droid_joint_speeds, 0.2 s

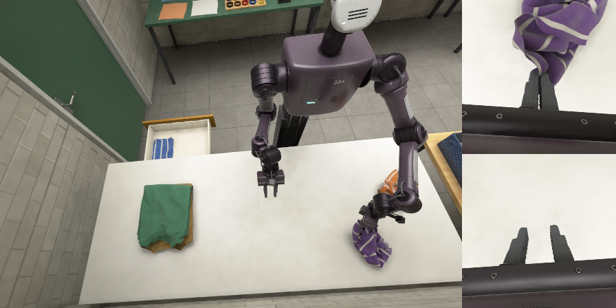R joints -16 -8 12 133 -42 -85 28, 429 -222 1045, 50 0 -87, 0 -100 0, 30. L joints 41 29 -43 71 -78 -49 158, 556 203 918, 16 2 -99, 79 -60 12, 2. Torso joints 884. Base. Camera 704 -331 2014, -45 -5 -89, 5 100 -9

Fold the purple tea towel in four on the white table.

[0.00, 0.00, 0.00, 0.00, 0.00, 0.00, 0.00, 0.73, -0.05, 0.26, -0.06, 0.70, -0.01, -0.16, -0.15, 0.99, 0.000, 0.000, 0.000, 0.00]
